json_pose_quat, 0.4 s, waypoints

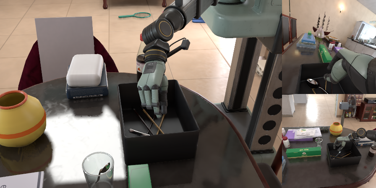R 418 618 126, -17 38 -91, 51 82 25, 8, tips 15 31 124, 15 64 126, 7 44 74, -10 40 66. Camera 525 1231 613, -7 -82 -57, -100 9 0
{"arm": {"position": [0.418, 0.618, 0.126], "rotation": [0.135, -0.246, -0.945, -0.168], "gripper": 0.008, "thumb": [0.015, 0.031, 0.124], "index": [0.015, 0.064, 0.126], "middle": [0.007, 0.044, 0.074], "ring": [-0.010, 0.040, 0.066]}}

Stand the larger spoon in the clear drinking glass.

{"arm": {"position": [0.408, 0.611, 0.097], "rotation": [0.079, -0.206, -0.967, -0.128], "index": [0.016, 0.063, 0.125], "ring": [-0.010, 0.040, 0.067]}}
